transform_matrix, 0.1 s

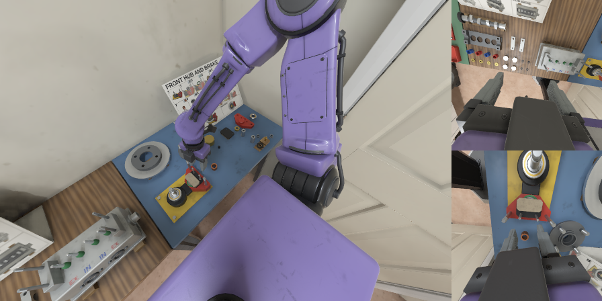R 376 -179 135, -2 8 -100, 96 27 0, 42. L 420 429 379, 0 0 -100, 0 -100 0, 94. Base. Head -46 56. Camera 99 -51 658, 39 -40 -83, -72 -70 0
right matrix: -0.270 0.963 -0.018 0.376 0.959 0.271 0.082 -0.179 0.084 0.004 -0.996 0.135; gripper: 0.042
left matrix: 1.000 -0.001 0.000 0.420 -0.001 -1.000 -0.001 0.429 0.000 0.001 -1.000 0.379; gripper: 0.094
base: 0.000 0.000 0.000
head: -0.800 0.982

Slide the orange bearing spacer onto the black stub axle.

right matrix: -0.074 0.997 0.003 0.374 0.997 0.074 0.021 -0.237 0.021 0.005 -1.000 0.100
left matrix: 1.000 -0.001 0.001 0.420 -0.001 -1.000 0.001 0.429 0.001 -0.001 -1.000 0.379
head: -0.798 0.981
